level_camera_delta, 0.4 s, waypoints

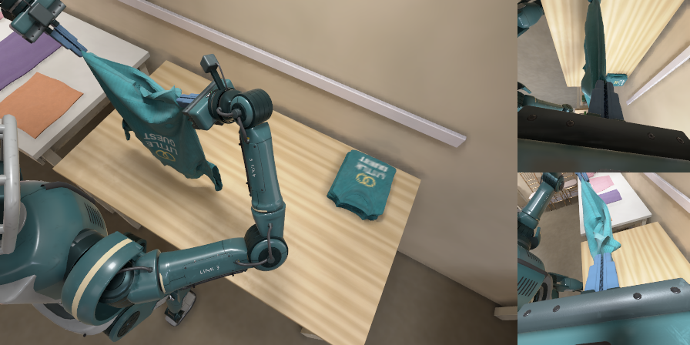R -153 517 451, -74 48 48, 55 0 84, 2. L -423 508 596, 55 83 -11, 50 -22 84, 3. Base. Camera 1844, 3 89 46, 100 -3 0

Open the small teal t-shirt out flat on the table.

R500500500500500500498 L500500500500500500503 B500500500
